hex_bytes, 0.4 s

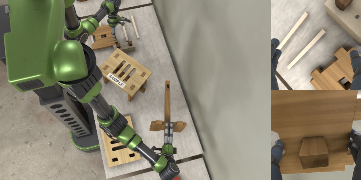R 181 1284 279, 5 0 100, -1 -100 0, 124, tips 0 -73 146, 12 69 147, -12 68 147. L -79 1437 989, 37 93 3, -58 26 -78, 126, tips 0 79 143, 12 -78 144, -12 -77 144. Base. Camera 1535, 1 93 36, 100 -1 0

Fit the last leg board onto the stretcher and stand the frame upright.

80080180680080080022280080080080080080080080080062D9777CD718778B7A000800800800800800800800800800800800800
